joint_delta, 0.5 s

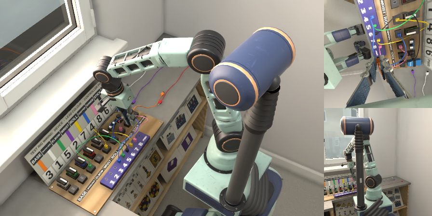R joints -41 13 -21 109 -3 69 103, 386 109 170, -13 -18 -97, 98 12 -16, 11. Torso joints 216. Base. Camera -216 727 1187, 40 -54 -74, -81 -59 0

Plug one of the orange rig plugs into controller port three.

R301634531401402558771489 B500500500
